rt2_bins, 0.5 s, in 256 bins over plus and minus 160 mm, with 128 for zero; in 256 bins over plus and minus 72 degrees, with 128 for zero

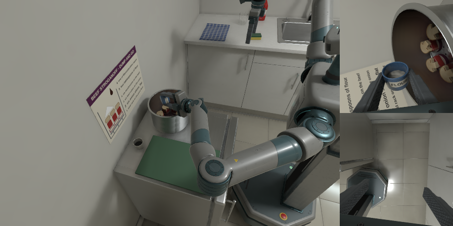R 450 -355 342, 0 0 -100, 0 -100 0, 128. L 749 203 196, 89 -30 -35, -31 18 -93, 55. Base. Camera 283 869 939, 38 -57 -73, -88 -47 -9

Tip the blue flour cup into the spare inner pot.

0 128 128 128 128 128 128 0 128 128 128 180 116 105 156 128 128 128
